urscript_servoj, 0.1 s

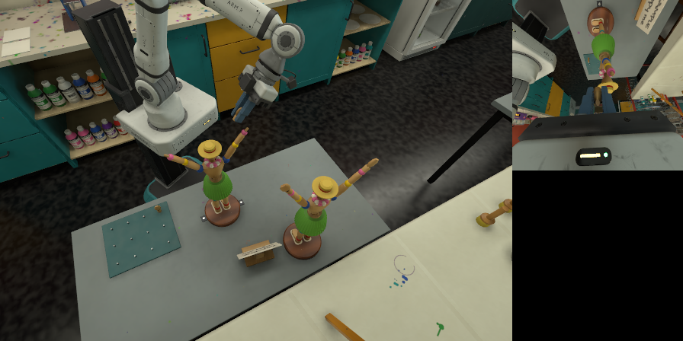R joints -11 14 96 -28 95 131, 482 -23 1168, -28 -53 -80, 89 -45 -1, 14. Torso joints 487. Base. Camera 843 -414 1662, -35 46 -82, 79 61 1
servoj([-0.1961, 0.2406, 1.6749, -0.4918, 1.6550, 2.2930])
rq_move(223)
set_torso([0.487])
set_base([0.000, 0.000, 0.0000])

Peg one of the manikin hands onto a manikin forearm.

servoj([-0.2180, 0.3133, 1.5799, -0.4975, 1.6913, 2.2909])
rq_move(255)
set_base([0.000, 0.000, -0.0002])
